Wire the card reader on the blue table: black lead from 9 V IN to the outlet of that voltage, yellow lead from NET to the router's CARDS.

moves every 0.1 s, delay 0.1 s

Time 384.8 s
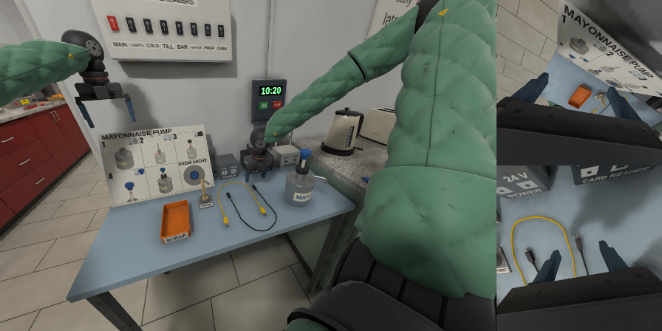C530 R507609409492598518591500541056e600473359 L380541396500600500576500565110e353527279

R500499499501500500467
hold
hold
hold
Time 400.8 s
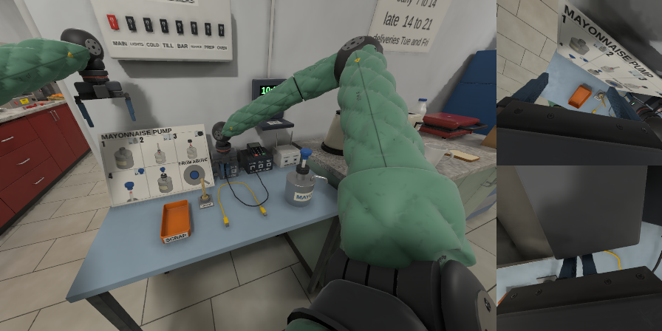C531 R470612423500600499594500535012e574493385 L380541396500600500576500565110e353527279

R497498506500500500500
hold
R497498506501500501500
hold
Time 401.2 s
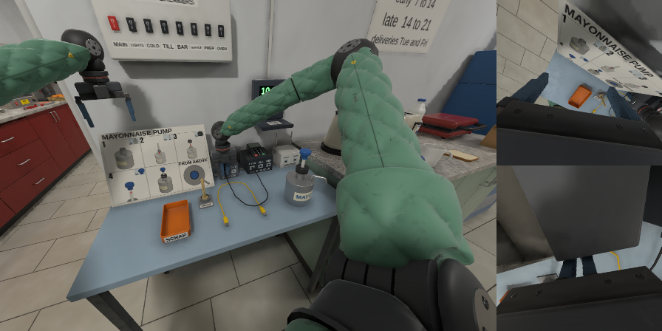C530 R470612424501600496594500535012e573495386 L380541397500600500576500565110e354527280

hold
R499498502
R500498499
R500497498
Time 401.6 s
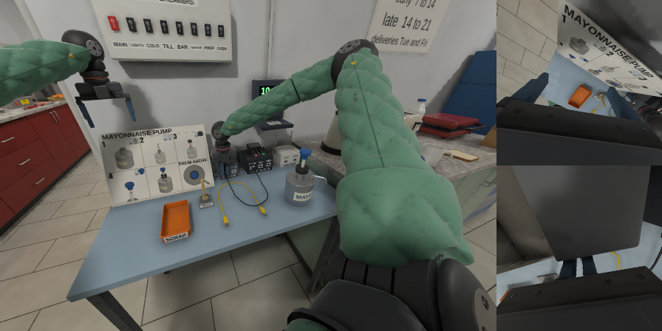C530 R470612423501600497594500535012e574494385 L380541397500600500576500565110e354527279

R500497498
hold
hold
R500497498
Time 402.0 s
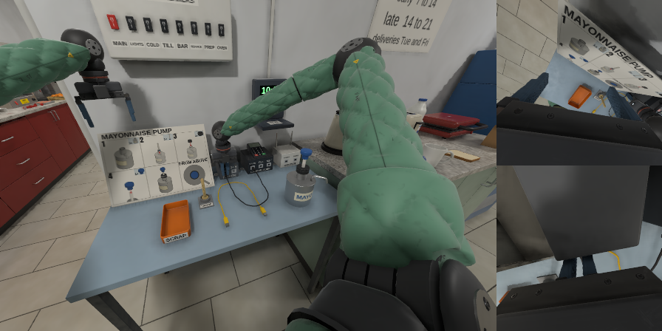C531 R470612423500600498594500535012e575494384 L380541396500600500576500565110e354527279

hold
hold
R500497498501500500523
hold
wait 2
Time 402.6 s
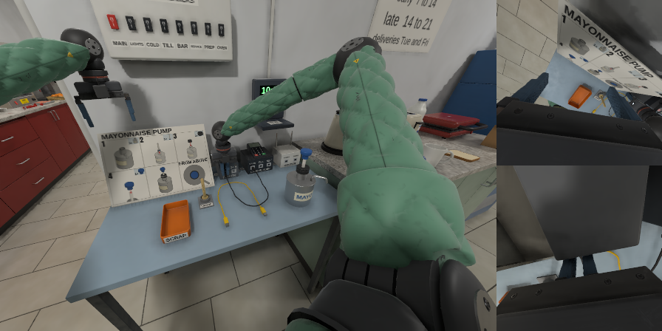C531 R470612423500600499594500535034e575493384 L380541396500600500576500565110e354527278

hold
hold
hold
hold
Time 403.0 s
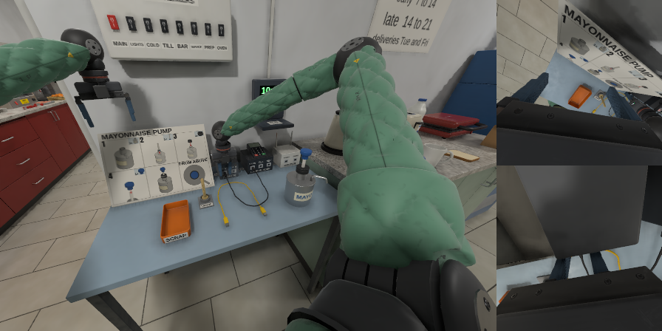C531 R470612423500600499594500535035e575493384 L380541396500600500576500565110e354527279

R500498498
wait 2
R502489495500501500500
R504481491500504500500
R507481488501514500500
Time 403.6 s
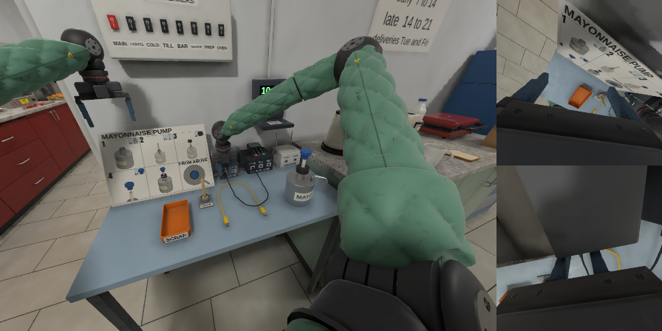C531 R471609421500600499594500534035e577492383 L380541396500600500576500565110e354527278

R509486486502525501500
R510489484502530501500
R512491483502531500500
R513494482502532499500
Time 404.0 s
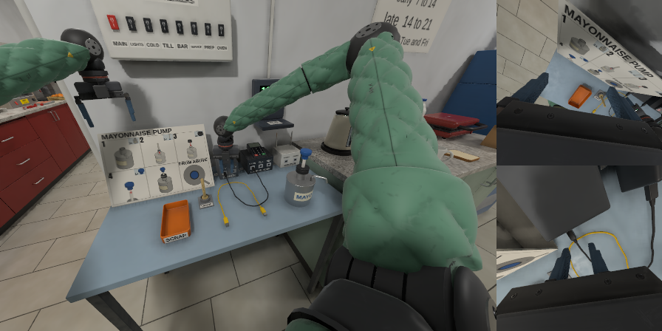C531 R475604416499600502600501497035e580484377 L380541396500600500576500565110e353527279

R515495481502532499500e500491494
R516496481502532499500e507499497
R517497482502532499500e503495496
R517498481502532499500e503497497
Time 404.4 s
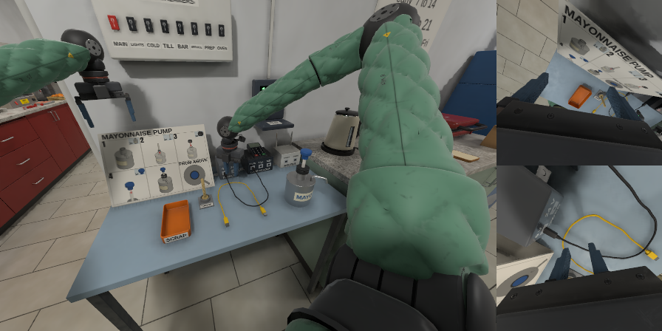C531 R482603408502600505584501446035e584479372 L380541396500600500576500565110e353527279

R517497480502532498500e506502499
R517498480501532498500
R517498480501532498500e497492495
R517498479501532498500e505502500
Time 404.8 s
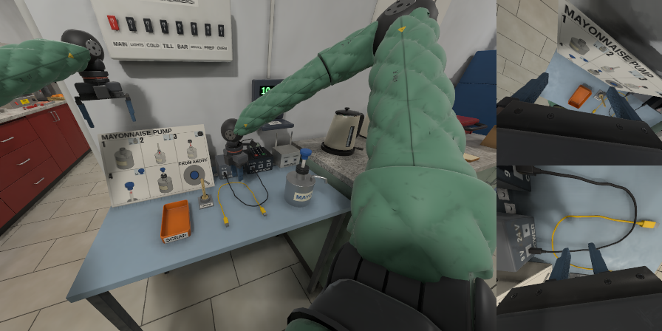C531 R490603400507600505550501413035e588476368 L380541396500600500576500565110e353527279

R518499479500532497500e507505501
R518500481500532497500e499497498
R518499480500533497500e494490494
R517499479500532498500e503499498
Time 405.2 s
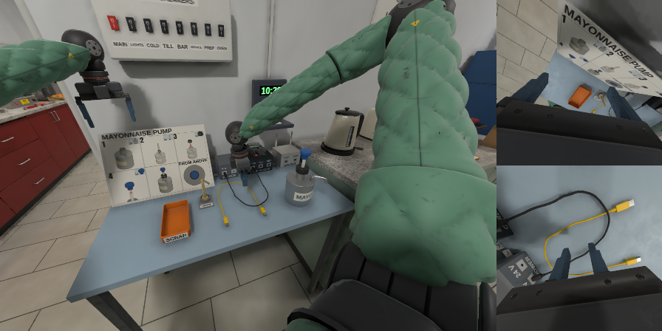C531 R496603393511599501510500401035e591474365 L380541396500600500576500565110e353527279

R517499478500532498500e512509502
R517500480499532497500e509506501
R516500480499532497500e501497496
R516501480499532498500e499493494
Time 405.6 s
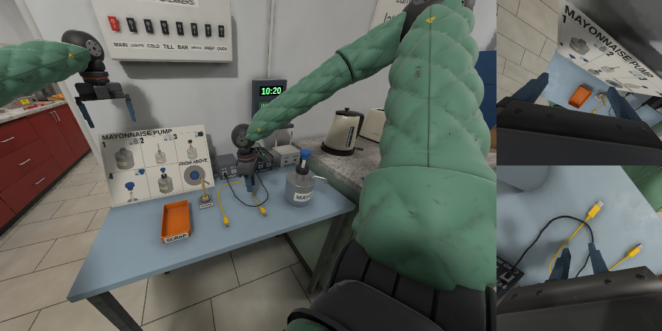C530 R504604384514599494463500407035e597474362 L380541396500600500576500565110e353527279

R515501480498532498500e500492494
R514501481498532498500
R514502481498532498500
R512503484498530499500e506502498
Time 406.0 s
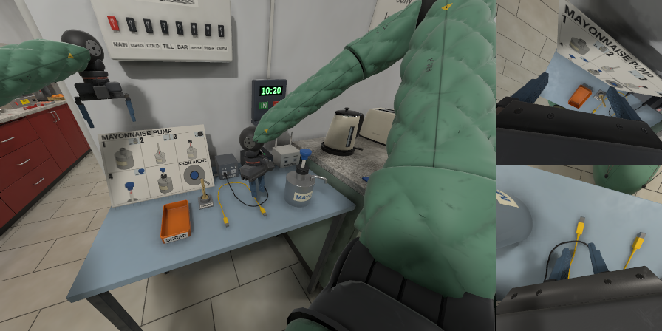C530 R511605376511598485420500440035e599470357 L380541396500600500576500565110e353527279

R510505486498527499500e515515505
R506508490499517499500e511518510
R504510494500508499500
R502506497
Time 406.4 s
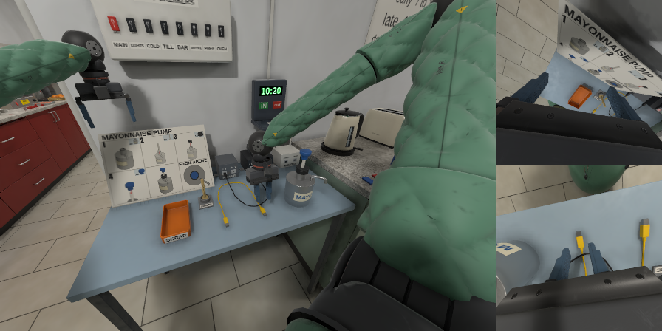C530 R514608372507598481407500464035e604474357 L380541397500600500576500565110e353527279

hold
hold
R500498498
hold
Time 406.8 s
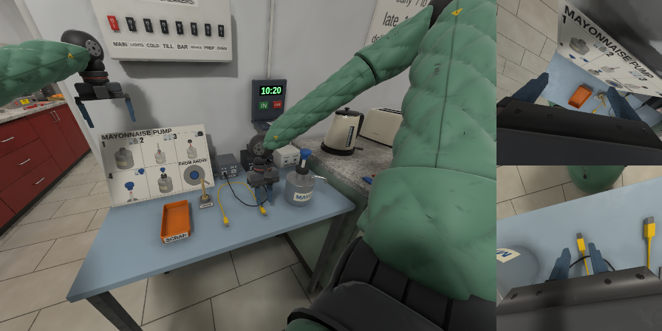C530 R514610371507598481406500465035e604473357 L380541396500600500576500565110e353527279

hold
hold
hold
R499506499500501500500
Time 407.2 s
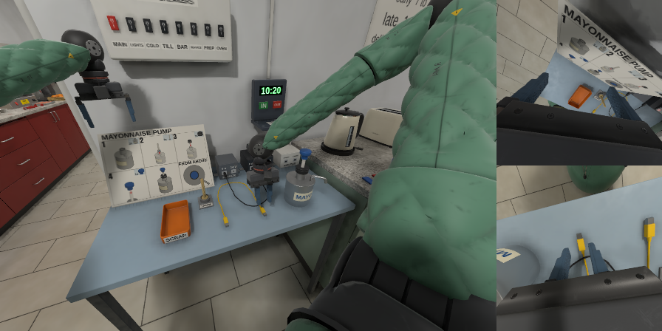C530 R514610371507598481406500465035e604473357 L380541396500600500576500565110e353527279

R498514500
R498519500500501500500
R499519500
R500516499
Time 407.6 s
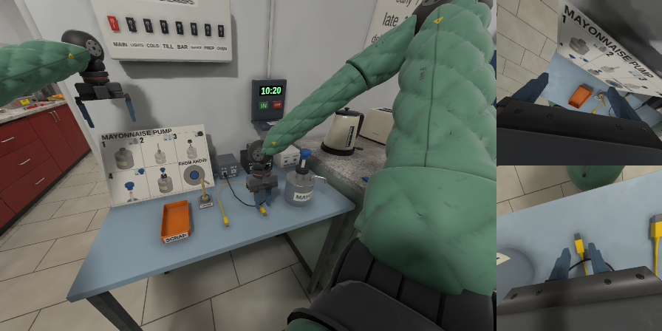C530 R513618372507598480406500466035e600476362 L380541396500600500576500565110e353527279

R500510498
R500505498
hold
hold
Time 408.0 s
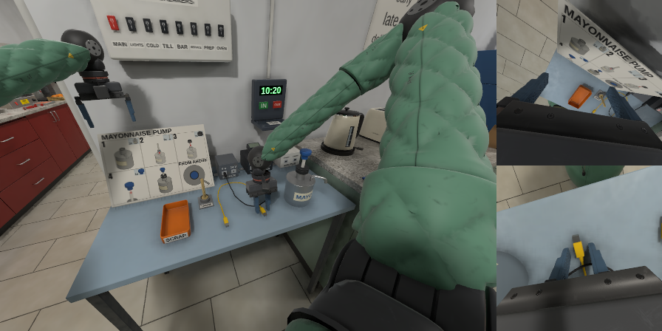C530 R513621372507598480406500466035e598478364 L380541396500600500576500565110e353527279

R500498499500500500466
hold
hold
hold
hold
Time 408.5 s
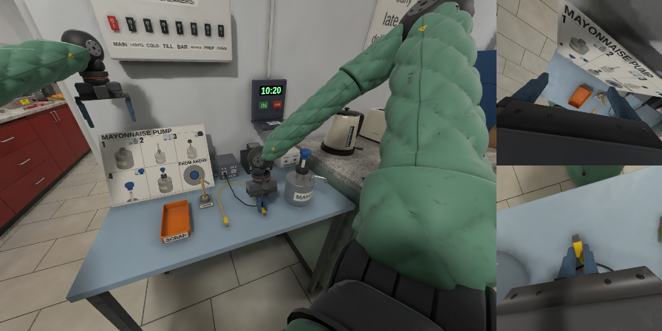C530 R513621372507598480406500466014e598478364 L380541396500600500576500565110e353527279

hold
R503491497500498500500
R506485495500493501500
R512485492501484501500
R517489490501475501500
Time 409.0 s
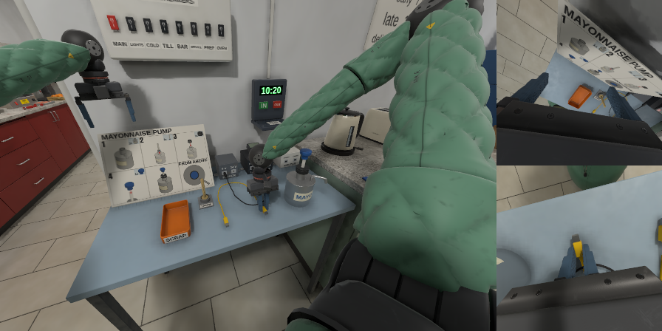C530 R516617370508598482411499455014e604477361 L380541396500600500576500565110e353527279

R520491490500471501500
R520492493500469501500e517507494
R516492503500469501500e514508497
R511491514500469501500e512511501
